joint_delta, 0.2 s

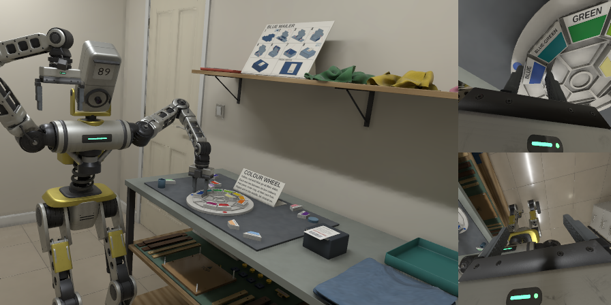R joints -8 144 54 96 -28 108 -132, 283 -190 450, 0 0 -100, 0 -100 0, 110. L joints 47 123 -77 130 -88 57 128, 189 466 47, 0 0 -100, 88 48 0, 46. Torso joints 384. Base. Camera 1523 -562 598, -73 65 -20, 65 76 9

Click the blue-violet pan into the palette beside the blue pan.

L500499499500498499501506 B500500500
